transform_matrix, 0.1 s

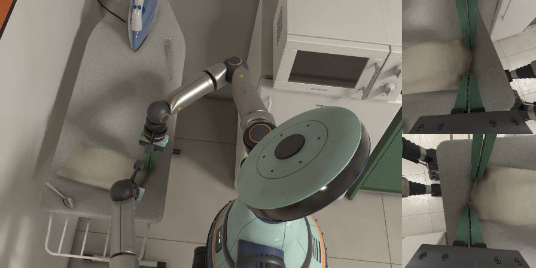R 374 -266 894, 10 26 -96, 98 -20 4, 2. L 402 -178 895, -5 -50 -86, -98 20 -6, 3. Camera 236 572 2326, -1 -57 -82, -99 -8 7
right matrix: 0.181 0.979 0.095 0.374 0.946 -0.200 0.257 -0.266 0.270 0.043 -0.962 0.894; gripper: 0.002
left matrix: -0.202 -0.978 -0.053 0.402 -0.840 0.201 -0.504 -0.178 0.504 -0.057 -0.862 0.895; gripper: 0.003

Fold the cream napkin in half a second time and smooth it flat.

right matrix: 0.183 0.979 0.088 0.372 0.946 -0.199 0.255 -0.266 0.268 0.036 -0.963 0.904; gripper: 0.001
left matrix: -0.201 -0.978 -0.059 0.400 -0.843 0.203 -0.498 -0.178 0.499 -0.051 -0.865 0.905; gripper: 0.000
